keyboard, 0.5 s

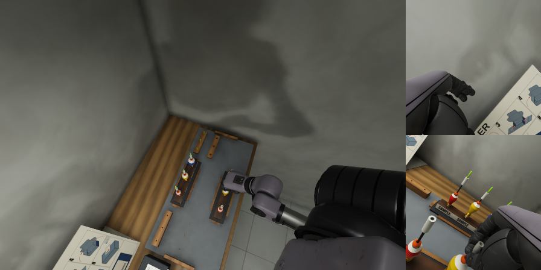R 110 820 196, -8 100 4, -90 -9 44, 0, tips 15 45 121, 21 56 124, 5 48 120, -12 42 59, -27 39 54. L -433 591 -173, 0 100 0, 81 0 -58, 96, tips 15 12 123, 26 -105 124, 5 -106 125, -16 -106 122, -40 -102 103. Base. Head -54 60. Camera 987, 0 87 50, 100 0 0

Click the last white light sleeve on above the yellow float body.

R> a1 w1 z32 thumb 0 -10 2 index 1 10 1 middle 0 17 3 ring 0 0 4 little 1 -1 2
